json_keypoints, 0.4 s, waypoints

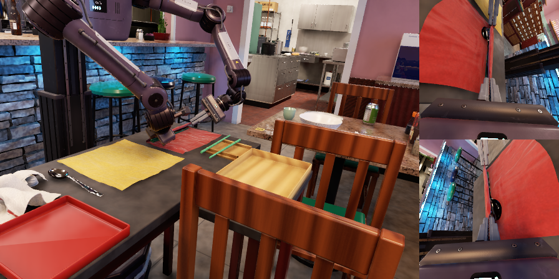R 343 43 37, -53 67 -52, 70 0 -71, 2. L 341 253 38, -53 -67 -53, -71 0 71, 2. Base. Camera 987 -743 379, -47 82 -33, 85 52 8
{"right": {"points": [406.3, -37.6, 99.4, 335.2, 42.6, 44.3, 350.7, 42.6, 28.8]}, "left": {"points": [404.1, 332.7, 100.6, 333.1, 252.7, 45.3, 348.6, 252.6, 29.8]}, "base": [0.0, 0.0, 0.000]}

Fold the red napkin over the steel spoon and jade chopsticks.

{"right": {"points": [406.6, -37.6, 99.3, 336.1, 42.4, 43.4, 350.2, 42.4, 29.2]}, "left": {"points": [404.7, 333.0, 100.6, 334.3, 252.9, 44.7, 348.4, 252.9, 30.5]}, "base": [0.1, -0.1, 0.000]}
